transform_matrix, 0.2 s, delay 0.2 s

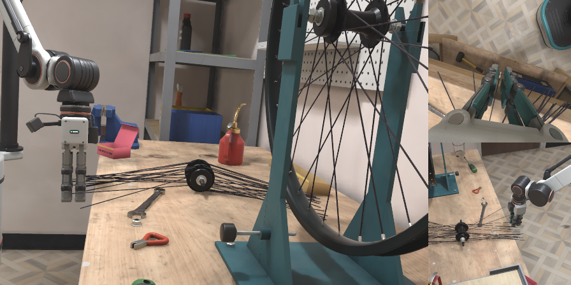R 563 -29 -6, 13 -8 -99, -73 67 -15, 13. Camera 1303 -673 275, -52 84 -15, 84 54 10
matrix: -0.674 -0.727 0.127 0.563 -0.738 0.671 -0.078 -0.029 -0.029 -0.146 -0.989 -0.006; gripper: 0.013

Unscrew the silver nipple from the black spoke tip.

matrix: -0.591 -0.736 -0.329 0.567 -0.805 0.515 0.295 -0.031 -0.048 0.440 -0.897 -0.006
